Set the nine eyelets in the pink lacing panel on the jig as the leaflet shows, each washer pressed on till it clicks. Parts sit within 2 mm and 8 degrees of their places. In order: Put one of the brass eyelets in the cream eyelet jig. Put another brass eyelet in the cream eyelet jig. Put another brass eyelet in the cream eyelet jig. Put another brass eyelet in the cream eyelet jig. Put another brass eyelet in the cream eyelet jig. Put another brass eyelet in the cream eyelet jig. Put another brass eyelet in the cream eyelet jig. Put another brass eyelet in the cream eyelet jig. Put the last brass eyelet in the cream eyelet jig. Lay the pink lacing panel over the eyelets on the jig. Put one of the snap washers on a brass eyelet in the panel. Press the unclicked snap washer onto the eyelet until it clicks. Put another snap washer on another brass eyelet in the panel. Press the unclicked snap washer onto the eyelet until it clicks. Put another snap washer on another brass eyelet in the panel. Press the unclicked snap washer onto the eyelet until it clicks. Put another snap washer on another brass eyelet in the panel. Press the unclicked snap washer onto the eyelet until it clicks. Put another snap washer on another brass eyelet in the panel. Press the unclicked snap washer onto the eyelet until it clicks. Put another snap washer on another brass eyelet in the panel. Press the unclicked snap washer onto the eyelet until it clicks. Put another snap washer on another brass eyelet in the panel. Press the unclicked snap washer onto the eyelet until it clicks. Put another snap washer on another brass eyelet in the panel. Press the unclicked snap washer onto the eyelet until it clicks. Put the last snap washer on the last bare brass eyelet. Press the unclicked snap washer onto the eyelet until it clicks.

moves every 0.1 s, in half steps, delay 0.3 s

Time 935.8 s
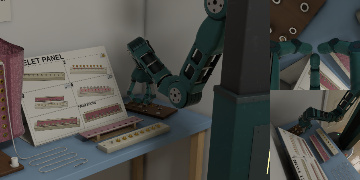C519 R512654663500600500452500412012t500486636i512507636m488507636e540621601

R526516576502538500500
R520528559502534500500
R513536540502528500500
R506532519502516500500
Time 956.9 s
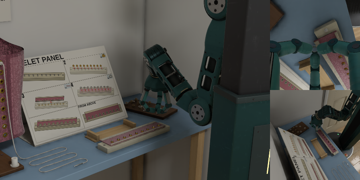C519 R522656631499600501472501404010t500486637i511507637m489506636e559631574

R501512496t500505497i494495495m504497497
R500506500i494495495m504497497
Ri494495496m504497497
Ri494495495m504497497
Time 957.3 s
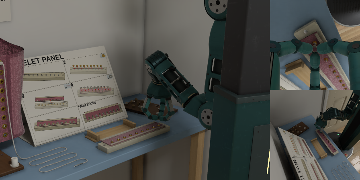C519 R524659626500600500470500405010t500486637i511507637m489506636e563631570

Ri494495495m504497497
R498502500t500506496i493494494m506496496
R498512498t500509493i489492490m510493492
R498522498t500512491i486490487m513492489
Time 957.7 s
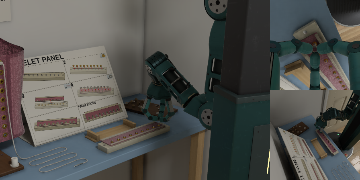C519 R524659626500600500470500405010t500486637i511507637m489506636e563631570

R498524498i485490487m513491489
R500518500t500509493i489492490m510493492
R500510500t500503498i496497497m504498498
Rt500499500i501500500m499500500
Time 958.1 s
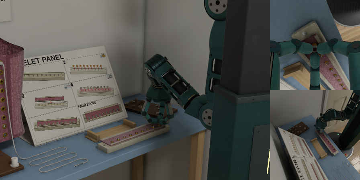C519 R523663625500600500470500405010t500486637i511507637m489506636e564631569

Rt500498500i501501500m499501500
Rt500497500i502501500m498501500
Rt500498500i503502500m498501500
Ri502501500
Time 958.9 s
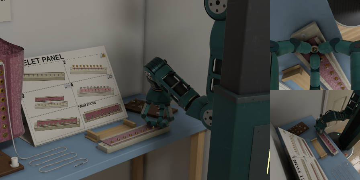C519 R523664625500600500470500405015t500484637i514508637m487508636e564631569

Rt500501499i498499499m501499499
Rt500504497i494497496m505497496
Rt500499502i503501503m497502503
Rt500501500i498499500m502499500
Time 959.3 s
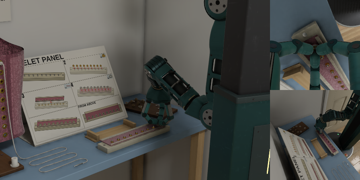C519 R523663626500600500470500405002t500489634i508504634m493504633e564631569

R500504500t500498502i503502502m497502503
R500510500
R500522500i502501502
R500530500t500500501
R502528498
Rt500500501i499499500m501500500
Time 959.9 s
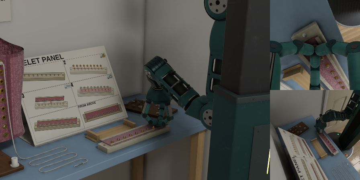C519 R523664626500600500470500405006t500488635i510506636m490506636e564631569

Rt500501500i497498499m503498499
hold
R500520498
R500510498
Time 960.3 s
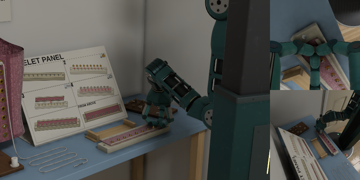C519 R523665626499600501470501405005t500489633i510506633m491505633e565631568

R500496500i498499500
R500484500t500501500i499500500m501500500
R500476500t500500499i501500499m499500499
R500474498t500496500i504502500m495503500
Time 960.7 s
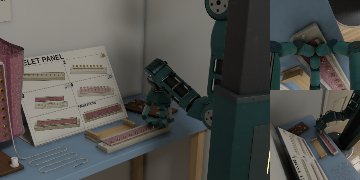C519 R523665626500600500470500405005t500489633i510506634m491505634e565631569

R500480498t500494502i505503502m494503502
R500490500i504502503m495503503
Rt500497502
Ri502501502
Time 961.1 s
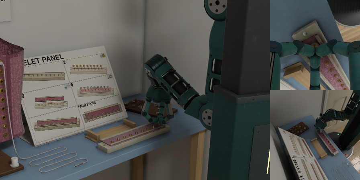C519 R523661625500600500470500405008t500488634i511506633m490506633e563631570

Rt500499501m499501501
R500498502t500498501i502501501m498501501
R497488515
R491478533
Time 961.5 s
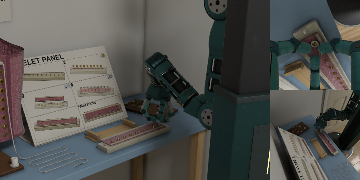C519 R523660626500600500470500405016t500484636i514508636m486508636e563631570

R482478564
R475486588500502500500
R473492605
R474496609500502500500
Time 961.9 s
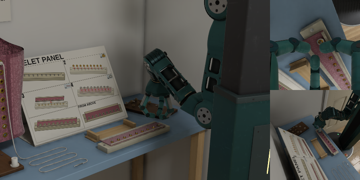C519 R521657632500600500470500405019t500482637i516509637m485509637e558630575

R476498610502502500500
R478500610
R475504604502502502500
R471508597
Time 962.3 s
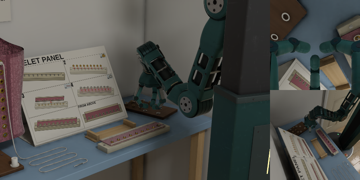C519 R516656654500600499469499405019t500482637i516509637m484509637e547626591

R470514577502502502500
R473520551
R483520524502502500500
R494518508
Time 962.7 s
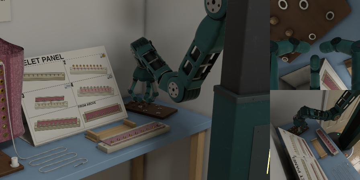C519 R510657674500600499467499405019t500482637i516509637m484509637e540619605

hold
hold
R500500500
hold
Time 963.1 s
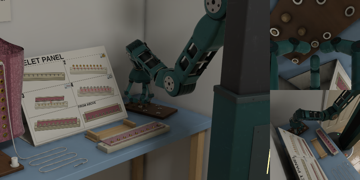C519 R508661677500600500467500406019t500482637i516509637m484509637e538617607

R500502500
R498510500
R498520500
R500522500
R500518500
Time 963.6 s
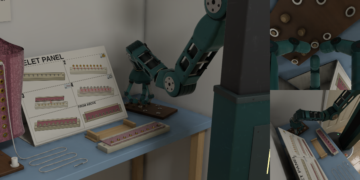C519 R508661677500600500467500406019t500482637i516509637m484509637e538617607

R500510500
hold
hold
Rt500503500i497498500m503498500
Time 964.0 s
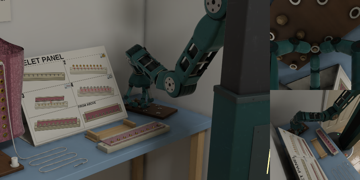C519 R508665677500600500467500406019t500482637i516509637m484509637e538618607

Rt500506500i495497500m505497500
hold
Rt500505500i495497500m505497500
Rt500500499i499500500m505497500
Rt500501498i498499498m502499498
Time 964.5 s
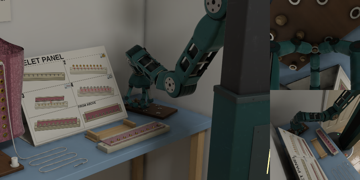C519 R508665677500600500467500406011t500487637i512507637m488507637e538618607

Rt500503496i495497495m505497495
Rt500505497i492495494m507496494
R500498500t500504498i493496495m506497495
R502482498
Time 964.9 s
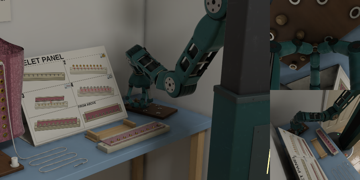C519 R508665677500600500467500406010t500487636i512507637m489506637e538618607

R505466493500498500500
R519456467
R530458436500496500500
R528470405500494500500
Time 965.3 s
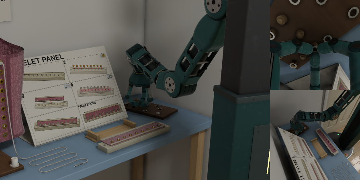C519 R508662677500600500467500406010t500487636i512507637m489506637e539618606

R518486391498494500500t500505497i492495494m507496494
R512498382498494500500t500506497i491495494m508496494
R508502383498494498500i491494493
R510502383498494498500t500506496
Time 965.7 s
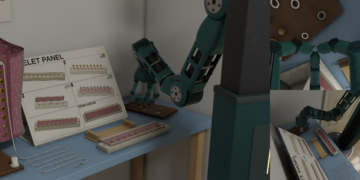C519 R513655660500600501470501405010t500487636i512507637m489506637e545625595

R513502386498494500500
R515506394498494500500
R514510407
R511514432498498498500
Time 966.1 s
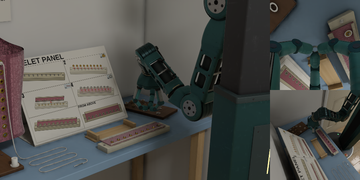C519 R516655636500600501474501403010t500487637i512507637m489506637e554630579

R507518459498498498500
R502518483t500505496i492495494m507496494
R501514494t500504497i493495495m506497495
Ri493495495
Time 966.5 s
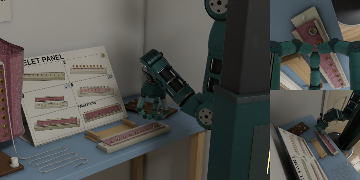C519 R518658621500600500476500403010t500487637i512507637m489506637e562631571

Ri493495495
Ri493495495
hold
R498502500t500505497i492495494m507496494
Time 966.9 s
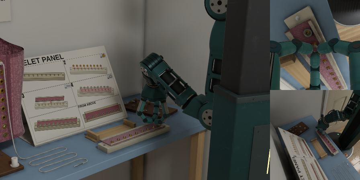C519 R518660621500600500477500403010t500487637i512507637m489506637e563631570

R498512500t500509494i488492490m512493490
R498522500t500511492i485490487m515492487
R498522500i484490487
R500518500t500509494i488492491m512493491
Rt500503498i496497497m504498497
Rt500499500i501500500m499500500
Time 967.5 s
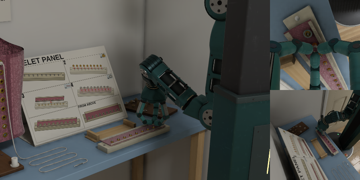C519 R518662621500600500477500403010t500487637i512507637m489506637e564631569

Rt500498500i501501500m499501500
Rt500497500i502501500m498501500
Rm497502500
hold
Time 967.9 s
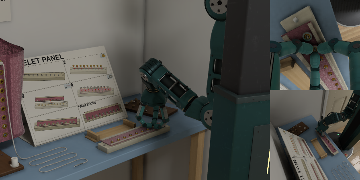C519 R518664621500600500477500403010t500486637i512507637m489506637e564631569

hold
hold
R500496502
R500492502t500504500i497498499m503498500
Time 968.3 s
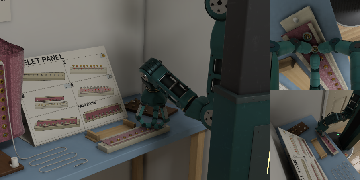C519 R518664621500600500477500403015t500484637i514508637m486508637e564631569

Rt500503498i497498497m503498498
Rt500507495i490494493m509495493
Rt500501499i499499499m501499499
Rt500504498i495497497m506497497
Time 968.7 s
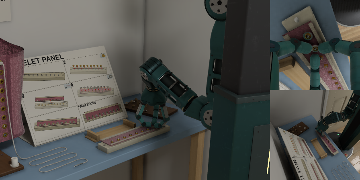C519 R518663621500600500477500403011t500486636i512507636m488507636e564631569

Rt500499503i502501504m498501504
Rt500501500i498499500m501499500
R500502500t500504498i493496496m506496496
R500508500t500499501i502501501m498501501
R500522500m498501502
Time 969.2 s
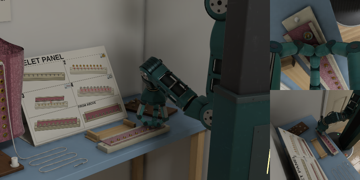C519 R518663621500600500477500403003t500489635i508505635m491505635e564631569

R502532500
R500528498i503502505
Rt500498502i504503505
R500524500t500500501i502501504m502499500
